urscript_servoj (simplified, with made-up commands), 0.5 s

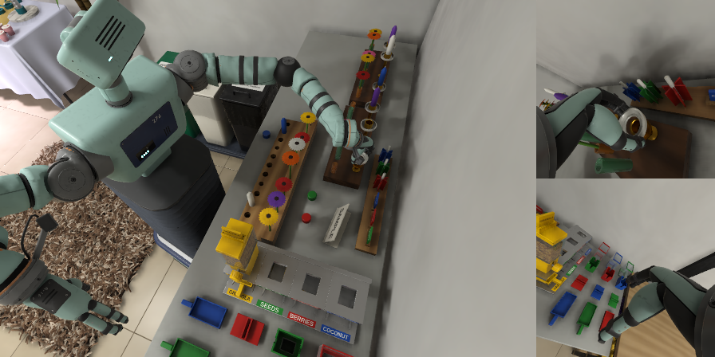R joints 44 127 -12 114 137 -75 51, 429 -366 392, -2 5 -100, 100 -2 -2, 81, tips 13 -10 103, 18 89 104, 3 90 105. L joints 79 57 -67 71 84 -108 135, 646 375 110, 1 0 -100, -39 -92 -1, 48, tips 13 -8 104, 18 -68 105, 3 -69 105. Torso joints 192. Base. Camera 746 -255 898, -35 42 -84, 84 54 -7
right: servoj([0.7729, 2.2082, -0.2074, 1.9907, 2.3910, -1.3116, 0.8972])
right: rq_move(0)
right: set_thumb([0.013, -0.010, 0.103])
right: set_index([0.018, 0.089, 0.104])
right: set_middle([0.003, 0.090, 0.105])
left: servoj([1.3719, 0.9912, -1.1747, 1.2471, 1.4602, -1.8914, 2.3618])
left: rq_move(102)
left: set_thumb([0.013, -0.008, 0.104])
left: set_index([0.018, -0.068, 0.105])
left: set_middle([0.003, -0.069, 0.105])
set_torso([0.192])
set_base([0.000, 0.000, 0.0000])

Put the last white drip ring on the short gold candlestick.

left: servoj([1.3376, 0.9662, -1.1841, 1.2240, 1.4033, -1.8358, 2.3592])
left: rq_move(150)
left: set_thumb([0.013, -0.022, 0.103])
left: set_index([0.018, -0.062, 0.104])
left: set_middle([0.004, -0.063, 0.104])
set_base([0.000, 0.000, -0.0002])
